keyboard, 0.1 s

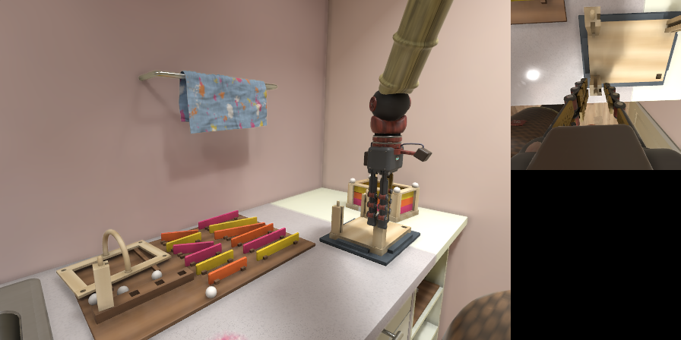R 315 241 643, 1 100 1, 73 -1 68, 34. Base. Camera 351, 0 18 98, 100 1 0

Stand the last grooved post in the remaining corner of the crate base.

> z5
